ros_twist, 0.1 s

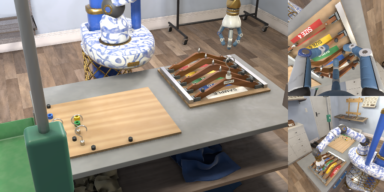R 306 499 143, 3 -4 -100, 86 50 1, 44, tips 0 -30 146, 26 15 146, -26 15 147. Base. Camera 1868 -475 921, -82 28 -51, 33 94 -2

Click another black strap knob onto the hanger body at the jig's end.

twist: {linear: {x: 0.000, y: 0.000, z: 0.000}, angular: {x: 0.00, y: 0.00, z: 0.00}}
gripper: {position: 0.044}
thumb: {thumb_x: 0.000, thumb_y: 0.000, thumb_z: 0.000}
index: {index_x: 0.000, index_y: 0.000, index_z: 0.000}
middle: {middle_x: 0.000, middle_y: 0.000, middle_z: 0.000}
cmd_vel: {linear: {x: -0.006, y: -0.127}, angular: {z: 0.00}}
